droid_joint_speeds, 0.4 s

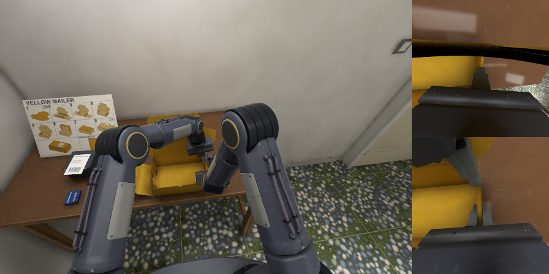R joints -29 58 -16 116 34 -32 -18, 524 -81 50, 67 0 -74, 0 -100 0, 9. L joints -21 69 5 60 -15 56 31, 577 -75 91, 0 -21 -98, -1 -98 21, 0. Torso joints 570. Base. Camera 53 -11 766, 70 -10 -71, -13 -99 0

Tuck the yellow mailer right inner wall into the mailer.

[0.00, 0.00, -0.01, -0.02, 0.00, 0.03, -0.01, 0.92, 0.02, 0.05, 0.00, -0.01, 0.00, -0.03, -0.01, 1.00, -0.001, 0.000, 0.000, 0.000]
